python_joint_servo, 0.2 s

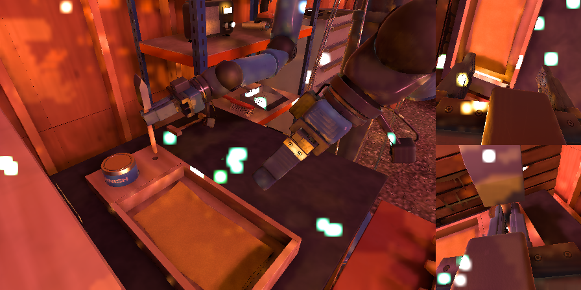R joints -8 6 91 -48 -31 49, 679 -217 162, 94 -25 -24, -26 -97 1, 11. L joints -1 27 87 27 -94 -78, 649 105 175, 29 -46 -84, -96 -14 -26, 94. Torso joints 668. Base. Camera 923 248 416, -59 -59 -56, -70 72 -2
right.servo_j([-0.140, 0.103, 1.587, -0.839, -0.540, 0.857])
right.gripper.move(0.011)
left.servo_j([-0.018, 0.473, 1.523, 0.468, -1.642, -1.353])
left.gripper.move(0.094)
torso.move(0.668)
base.move(0.000, 0.000, 0.000)

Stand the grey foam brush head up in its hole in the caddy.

right.servo_j([-0.143, 0.105, 1.549, -0.918, -0.501, 0.945])
right.gripper.move(0.000)
